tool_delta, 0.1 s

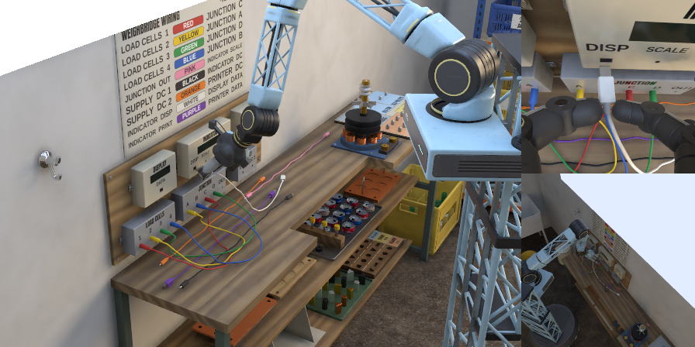R -145 1018 2025, -54 75 38, 55 -3 84, 8, tips 0 -17 158, 30 94 176, 0 14 162, -30 94 177. Base. Camera 2041, 0 45 89, 100 -1 0

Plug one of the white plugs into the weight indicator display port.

R504498501495499501492t500509494i500500500m500483490r500499500 B500500500
